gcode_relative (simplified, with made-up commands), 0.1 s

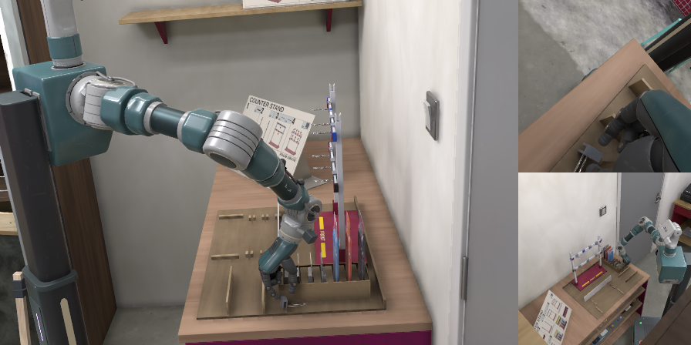R 320 -427 57, 17 -9 -98, -88 43 -19, 12, tips 15 28 124, 15 66 126, 6 44 74, -10 40 66, -21 39 59. Base. Camera -526 -1498 903, 56 75 -36, 78 -62 -8

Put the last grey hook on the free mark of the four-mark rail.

G91 G1 X-0.5 Y0.4 Z-6.8 A0.1 B0.0 C-0.4 S11.6
